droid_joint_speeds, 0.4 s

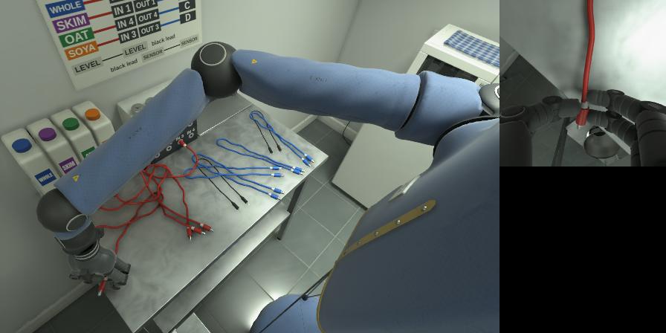R joints 88 -16 -114 71 -62 8 -38, 664 372 15, -5 8 -99, -80 -60 -1, 6, tips 0 -14 157, 15 13 159, -15 16 160. Torso joints 805. Base. Camera 243 391 898, 31 -55 -77, -80 -59 10

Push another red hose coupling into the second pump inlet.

[0.03, 0.59, 0.29, 0.63, 0.10, -0.31, 0.83, 1.00, 0.000, 0.000, 0.000, 0.000, 0.000, 0.000, 0.000, 0.000, 0.000, -0.001, 0.000, 0.000, 0.000]
